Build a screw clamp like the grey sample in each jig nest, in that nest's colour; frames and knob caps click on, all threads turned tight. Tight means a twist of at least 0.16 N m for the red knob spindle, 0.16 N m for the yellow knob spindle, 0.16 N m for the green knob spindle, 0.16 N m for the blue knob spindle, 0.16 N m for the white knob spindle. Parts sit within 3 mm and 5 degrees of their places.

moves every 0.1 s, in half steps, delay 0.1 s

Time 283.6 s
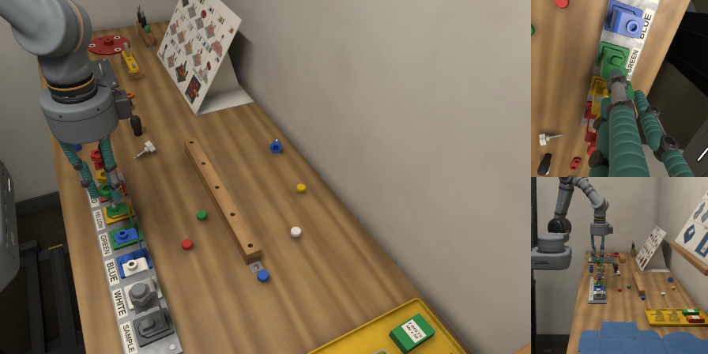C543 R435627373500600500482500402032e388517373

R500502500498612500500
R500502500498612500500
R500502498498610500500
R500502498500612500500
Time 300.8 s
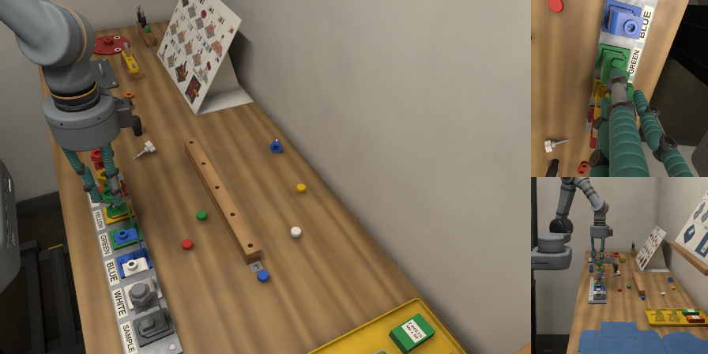C543 R435630373500600501475501403031e390518373

R500502498498620500500
R500502500498620500500
R500502498498620500500
R500502498498620500500
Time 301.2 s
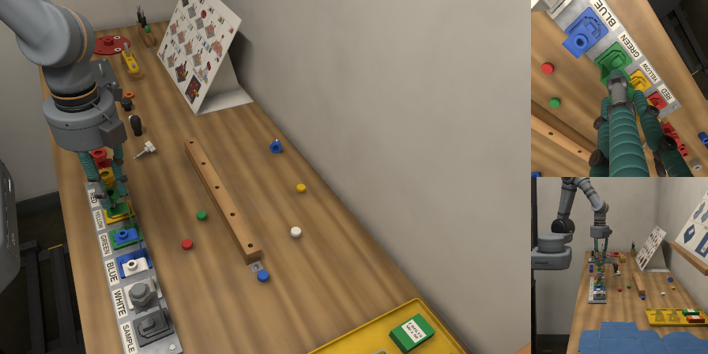C543 R435630373500600500409500459031e391517374

R500502498500620500500
R500502498498620500500
R500502500498620500500
R500502500498620500500
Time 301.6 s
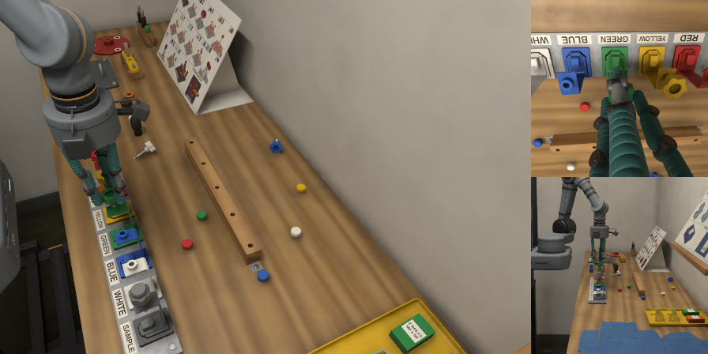C543 R435631373500600501417500555031e391517374

R500502498498618500500
R500502498500612500500
R500502498498600500510
R500500498498562500509
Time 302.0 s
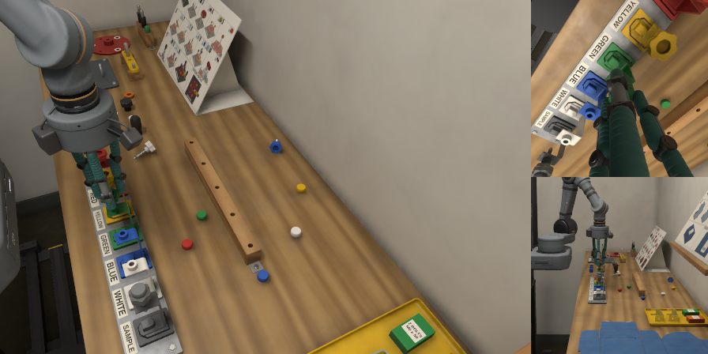C543 R435631373500600501475499597031e391517374

R500500500500524500500
R500500500500506500500
hold
hold
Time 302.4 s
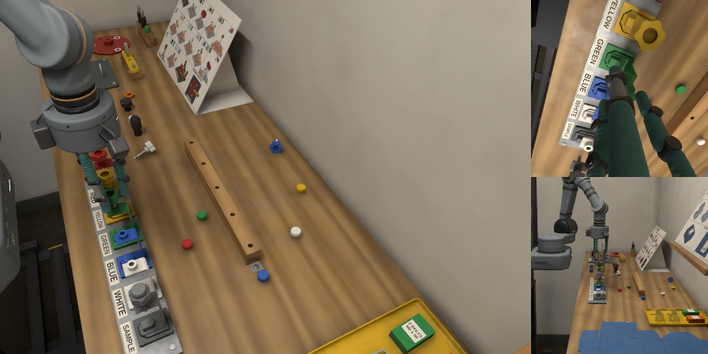C543 R435631373500600500495500600040e391517374

hold
hold
R500500500500458500500
R500500500500414500500e497504496
R500500500500392500500
